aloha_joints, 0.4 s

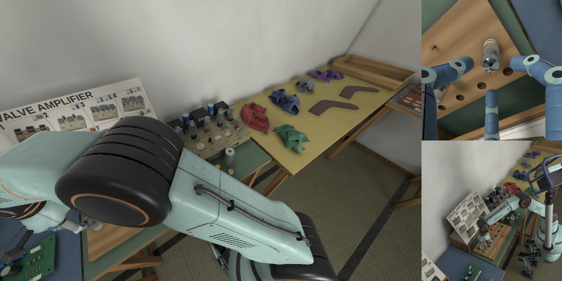R joints -54 36 71 -10 67 31, 344 478 126, 0 -1 -100, 90 44 0, 51, tips 0 -33 147, 29 17 147, -29 17 147. Torso joints 184. Base. Camera 43 170 629, 55 -34 -77, -52 -85 0
[-0.945, 0.629, 1.236, -0.171, 1.178, 0.546, 0.36, 0.000, -0.033, 0.147, 0.029, 0.017, 0.147, -0.029, 0.017, 0.147, 0.184, 0.000, 0.000, 0.000]

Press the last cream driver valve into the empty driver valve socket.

[-0.939, 0.649, 1.290, -0.167, 1.103, 0.550, 0.26, 0.000, -0.025, 0.147, 0.022, 0.013, 0.147, -0.023, 0.013, 0.147, 0.184, 0.000, 0.000, 0.000]
